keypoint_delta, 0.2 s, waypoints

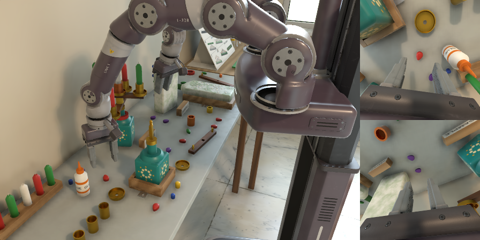R -60 496 1136, -20 96 19, -66 1 -75, 32. L -219 580 787, 0 100 0, -86 0 -51, 55. Base. Camera 659, 1 49 87, 100 -2 0

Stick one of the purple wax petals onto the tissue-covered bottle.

R490524501510493519495495535 L500514500496500508504500494 B500500500
